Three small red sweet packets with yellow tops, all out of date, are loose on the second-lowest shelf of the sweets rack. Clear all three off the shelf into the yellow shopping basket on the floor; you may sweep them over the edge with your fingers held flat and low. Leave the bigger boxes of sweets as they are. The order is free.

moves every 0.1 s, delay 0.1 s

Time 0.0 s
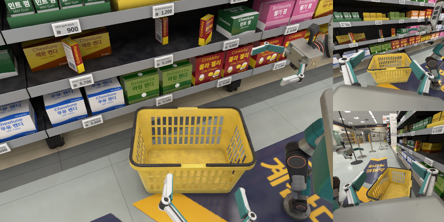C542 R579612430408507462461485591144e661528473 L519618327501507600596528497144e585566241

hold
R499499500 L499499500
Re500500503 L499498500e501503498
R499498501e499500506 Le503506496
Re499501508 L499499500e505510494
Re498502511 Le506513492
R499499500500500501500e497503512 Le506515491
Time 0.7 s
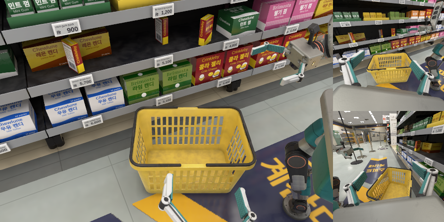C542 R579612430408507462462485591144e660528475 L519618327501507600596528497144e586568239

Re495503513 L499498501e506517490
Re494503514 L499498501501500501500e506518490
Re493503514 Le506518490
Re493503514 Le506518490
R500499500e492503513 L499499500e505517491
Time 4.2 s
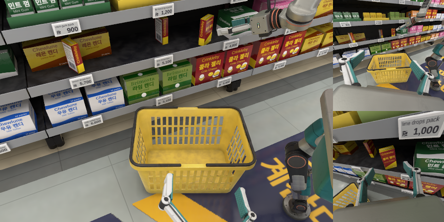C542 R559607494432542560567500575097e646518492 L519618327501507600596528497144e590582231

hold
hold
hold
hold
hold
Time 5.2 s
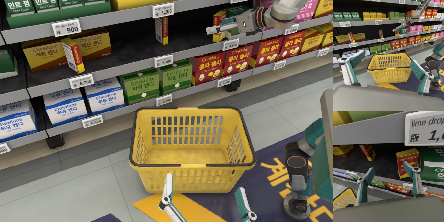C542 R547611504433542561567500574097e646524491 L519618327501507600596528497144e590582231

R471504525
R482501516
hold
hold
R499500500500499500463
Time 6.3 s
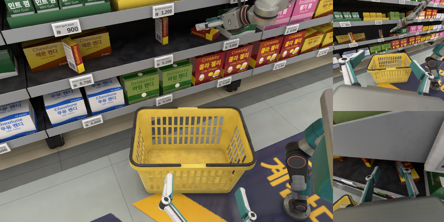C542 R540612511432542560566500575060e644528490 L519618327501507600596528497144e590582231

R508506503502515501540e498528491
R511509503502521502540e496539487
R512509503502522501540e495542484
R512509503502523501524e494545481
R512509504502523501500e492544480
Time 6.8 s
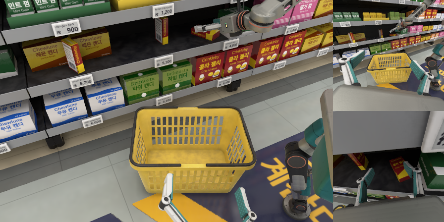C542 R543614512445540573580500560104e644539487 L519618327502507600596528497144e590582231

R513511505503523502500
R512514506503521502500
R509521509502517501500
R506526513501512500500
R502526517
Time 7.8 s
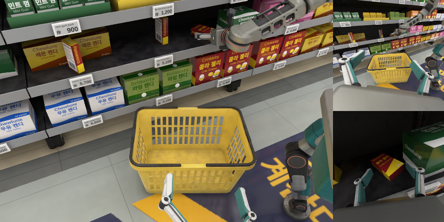C542 R547628522475536590596500526110e636562475 L519618327501507600596528497144e590582231

R492501494500493500500
R489500487500486500500
R487500483500480500500
R486500482500479501500
R490501487500485500500
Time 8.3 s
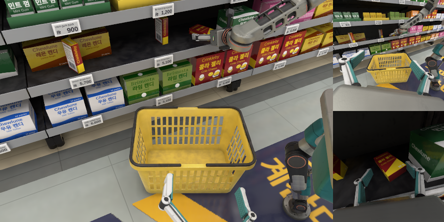C542 R543628520464536586592500539110e637560477 L519618327501507600596528497144e590582231

R495500493
hold
hold
hold
R503499503500496501492
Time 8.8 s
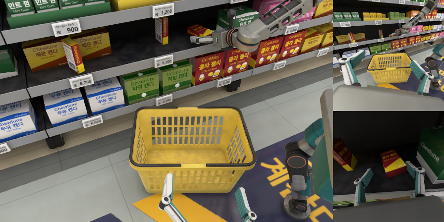C542 R541628517453536581586500550110e640557478 L519618327501507600596528497144e590582231

R505499506500492500500
R508499508500489500500
R507499508499489500500
R506500505499492500500
hold
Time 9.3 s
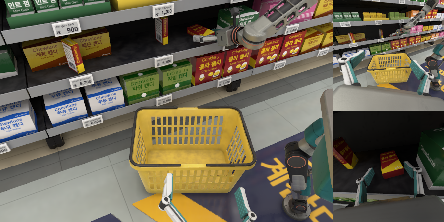C542 R543628519445536575581500559102e643550481 L519618327501507600596528497144e590582231

hold
R500500500500500500460
R500500500500500500460
R500500500500500500460
R500500500500500500464
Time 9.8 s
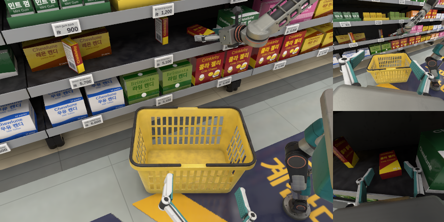C542 R544627520442536573578500562096e644548483 L519618327501507600596528497144e590582231

hold
hold
hold
R500500500500500500497
R499500500500500500497
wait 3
R506489493
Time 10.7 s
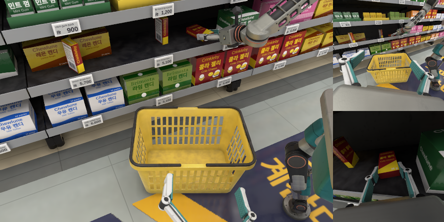C542 R543628520442536573578500562062e643548483 L519618327501507600596528497144e590582231

R513480484e506479509
R523477472e509475509
R530483463e512480505
R536491455e514488500
R540496450e515495496
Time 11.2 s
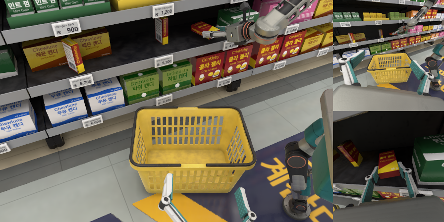C542 R550621512442536573578500562062e646540485 L519618327501507600596528497144e590582231

R542498447
R542499446
R541500445
R536501445500499499500
R516505443499494497500
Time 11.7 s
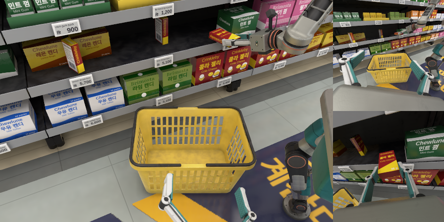C542 R567620489442536573578500562062e654540482 L519618327502507600596528497144e590582231

R492509443497488494500
R472513444496484492500
R462515446495482491500
R457516446494481490500e486522494
R456517447494480490500e481521496
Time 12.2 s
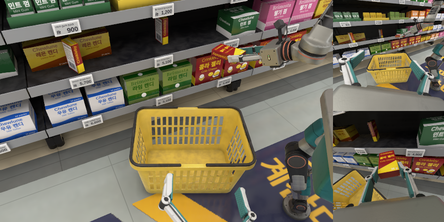C542 R565624465435545561567497574062e657548476 L519618327502507600596528497144e590582231

R455516447494479490500
R456516447494480490500
R456516447494480489500
R456517447493480489500
R457518447493480489500
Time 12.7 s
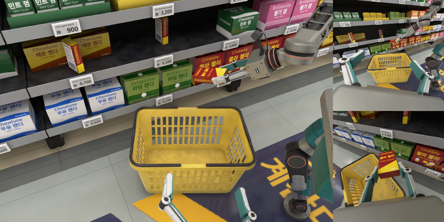C542 R546631443429559538543495590062e648559472 L519618327501507600596528497144e590582231

R458521448493480490500e460523495
R461529452494481490500e457523493
R466539458494484489500
R474550468495488490500
R483559478496492491500
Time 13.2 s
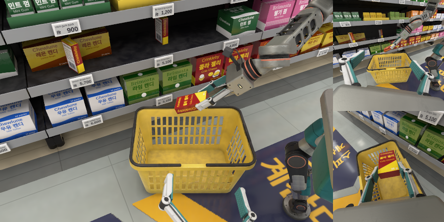C542 R528644420433573511515498599062e629572467 L519618327501507600596528497144e590582231

R492565489497495492500
R497568496498498492500e481517480
R500569499499499493500e482517478
R501568500499500493500
R502569500499500493500
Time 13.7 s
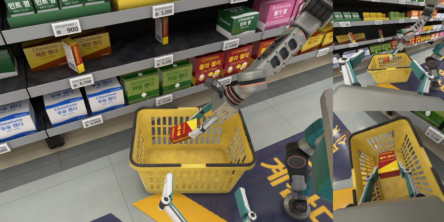C542 R524669416440580505509500600062e622579459 L519618327501507600596528497144e590582231

R502568500499500493500 L500500500
R501567500500500494500
R501565500500500494500
R501558500e474515464
R501547501500500497525
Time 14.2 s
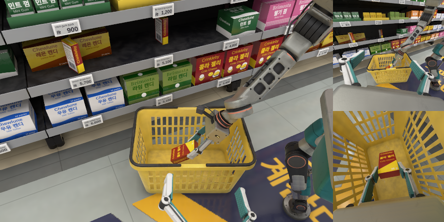C542 R524699416448585505509500600062e613587445 L519618327502507600596528497144e590582231

R502530501
hold
hold
hold
R500500500500500500500
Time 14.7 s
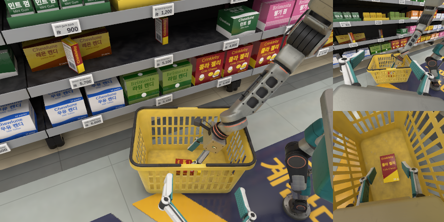C542 R525711416450587505509500600087e607590436 L519618327501507600596528497144e590582231

hold
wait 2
R500478500500500502500
R500455500500500504500
R500437500500500505500
R499432500500500505500
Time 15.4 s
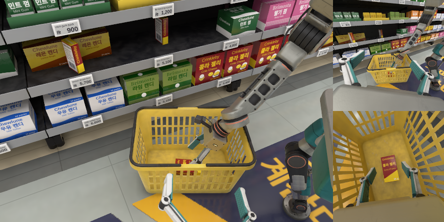C542 R525705416449586505509500600088e611589440 L519618327501507600596528497144e590582231

R500432500500500505500e523480538
R499431501501500506500e519480535
R500431500501500506500
R499432501501501506483
R498432507502503508500
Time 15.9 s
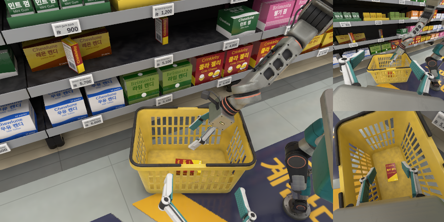C542 R525673416442581505509500600088e623579459 L519618327501507600596528497144e590582231

R497434514504506510500
R496440523506509512500e519488512
R495446530507513514500e518492506
R494455536508515515500
R494463538509516515500
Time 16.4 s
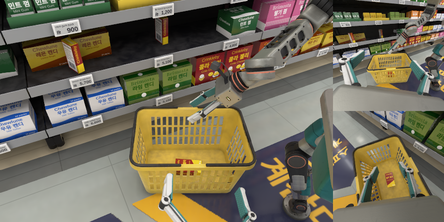C542 R523649422432572516519496598070e629575464 L519618327501507600596528497144e590582231

R493469539509517515500
R494472539509517515500
R494473539509517515500
R495474539510517514500
R495474538510517514500e501509485
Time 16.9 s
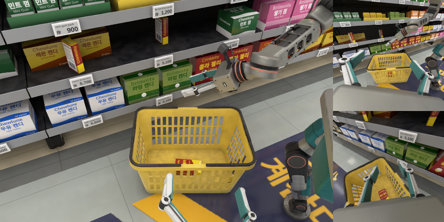C542 R521634440425551543545491589071e635577459 L519618327501507600596528497144e590582231

R495474537509517514500e498510485
R495474538509517514500e496510486
R495474537509517514500
R495474538509517514500
R495473538509517514500
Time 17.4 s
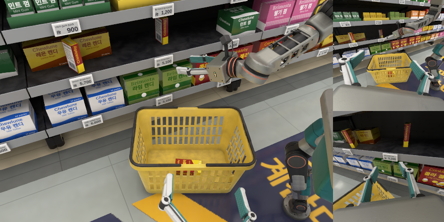C542 R519624455430531564565491575071e634580454 L519618327502507600596528497144e590582231

R495474539509517514500
R494474541509516514500
R487478546508514512500
R480483552506511509500e471500508
R475490553
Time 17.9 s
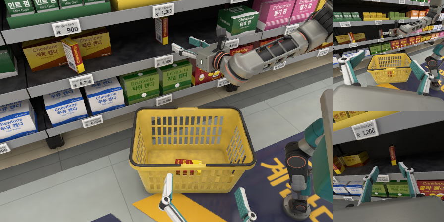C542 R516613473443508582582498557071e628585449 L519618327501507600596528497144e590582231

R474495549
R480499536
R487500522
hold
hold
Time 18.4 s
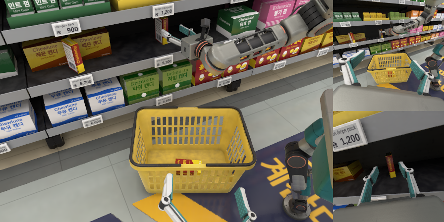C542 R506610491448503585585500552071e618582455 L519618327501507600596528497144e590582231

R500500501500500500500
hold
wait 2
R493500514
R485500529
R480500540500501500500
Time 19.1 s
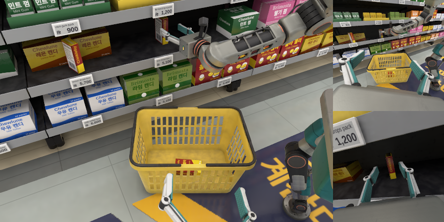C542 R505610494448503585585500552070e617582455 L519618327501507600596528497144e590582231

R480500540
R482500535
R484500529
R489500519
hold
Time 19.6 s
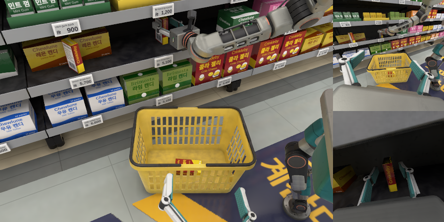C542 R496610510449503586586500551071e608579460 L519618327501507600596528497144e590582231

hold
R500500500500500500460
R500500500500500500460
R500500500500500500460
R500500500500500500460
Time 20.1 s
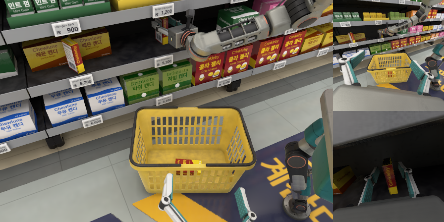C542 R496610511449503586586500551055e608578460 L519618327501507600596528497144e590582231

R500500500500500500482
hold
hold
hold
R505490491500500500496e507498504
R512482480e515498504
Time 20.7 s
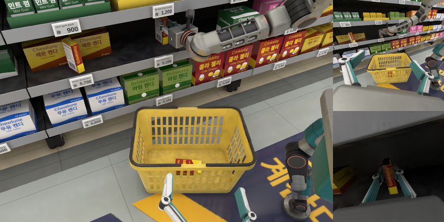C542 R496610510449503586586500551027e609578460 L519618327501507600596528497144e590582231

R521480465
R528486454
R532493446
R534497442
R535498440e528514473
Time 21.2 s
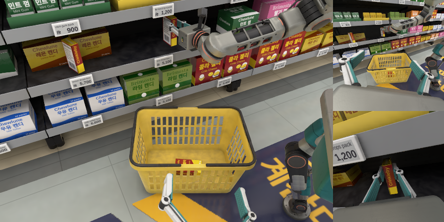C542 R507604491448504586586500552027e620581456 L519618327502507600596528497144e590582231

R535499440e527513472
R534501440499498499500
R531506441498496496500
R524511446496491492500
R516516453494487489500
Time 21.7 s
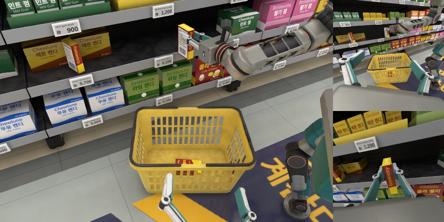C542 R521605466445509583583498556027e633585446 L519618327502507600596528497144e590582231

R510519459493484486500
R508520462492484485500
R507521463492484485500
R507520464492483485500
R507521464492483485500e506486521
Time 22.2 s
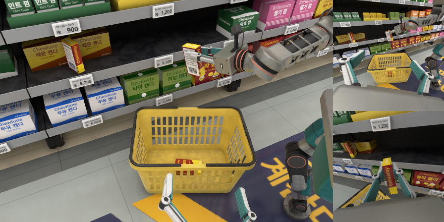C542 R525613450432528568568490572027e639581449 L519618327501507600596528497144e590582231

R508520464491483485500
R508520464491483485500
R508520463491483485500
R508520463491483485500
R508520464491483485500
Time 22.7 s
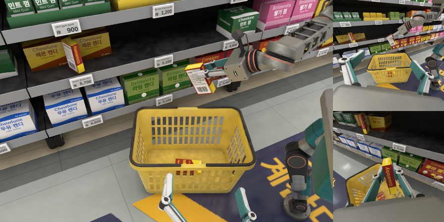C542 R528623433427553543543487589027e641575458 L519618327501507600596528497144e590582231

R508520464491483485500
R508521464492483485500
R508523464492483485500
R509526464492484484500
R508533465491484484500e481499509
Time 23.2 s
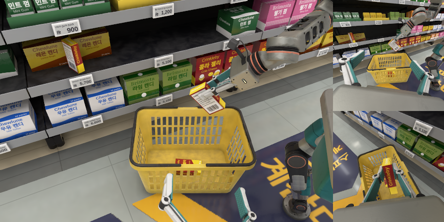C542 R532631419432571520520491598027e637573462 L519618327501507600596528497144e590582231

R508542465491485484500e479502505
R507552471492487486500e481506499
R506560478494490488500e484510492
R504566488497494491500e488513485
R502569494498497493500e490516480
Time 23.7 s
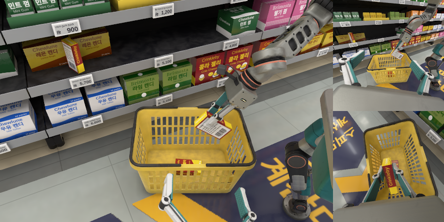C542 R535652406447585500500499600027e630575463 L519618327501507600596528497144e590582231

R501569498499499495500e490517477
R502570500500500495500e489518475
R501569501500500496500e487518473
R501569500500500496500e484518470
R501568500500500496500
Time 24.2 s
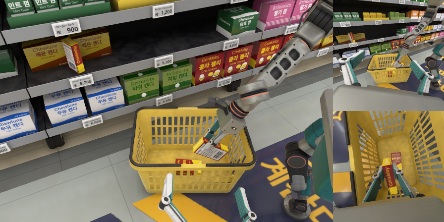C542 R535682406454589499498500600027e625583453 L519618327502507600596528497144e590582231

R501566500500500496500
R501559500
R501548500500500498525
R502530500
hold
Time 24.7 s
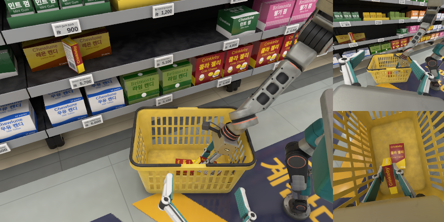C542 R535709405457590498498501600045e615591436 L519618327502507600596528497144e590582231

hold
hold
hold
R500477500500500501500
R499454500500500502500
R499436501500500503500e524484539
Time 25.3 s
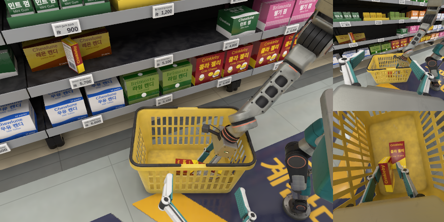C542 R535708405457590499498501600052e616590437 L519618327501507600596528497144e590582231

R499432500500500504500e522482538
R500431500500500504500e519481536
R500430500500500504500e517481532
R499430501500500504500e513481529
R496430502500500505522e510482526
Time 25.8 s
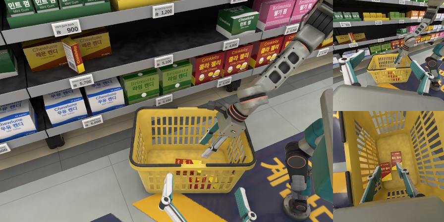C542 R535680406453588499498500600052e625583452 L519618327501507600596528497144e590582231

R487432504501502506500e504486521
R478436507502504507500e498491514
R464444512503507509500e490498505
R453453516503510511500e483504498
R444463519504512512500
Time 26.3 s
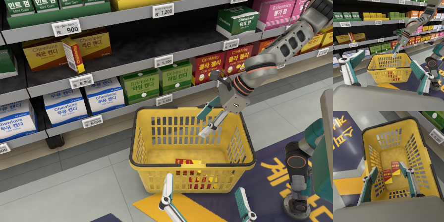C542 R529652408445584502502499600074e626578460 L519618327501507600596528497144e590582231

R440469520504512512500
R439472521504513512500
R439473521504513512500e469512480
R438474521504513513500e466511479
R438474522505513513500e464509478
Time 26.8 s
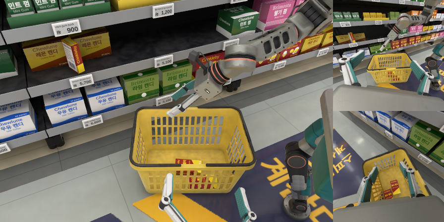C542 R501637417432571519523495597074e612583453 L519618327501507600596528497144e590582231

R439474522505513513500e462509476
R439474521505513512500e460507475
R439474521504512512500e458505474
R438473521504512513500e456501473
R439473521504512513500e454498473
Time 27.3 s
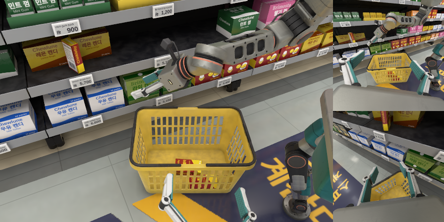C542 R477627426427558535540495592074e598586444 L519618327501507600596528497144e590582231

R439474521504513513500e451494472
R440475520504513512500e449491472
R440475521504512512500e447486472
R444479523504509509500e450481478
R450485524503506507500e456479485
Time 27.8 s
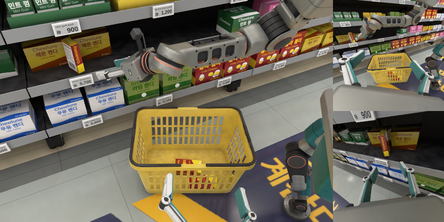C542 R450616435426542552557499582074e577583432 L519618327501507600596528497144e590582231

R465492520
R479498514
R491500507
R497500503500500500500
hold
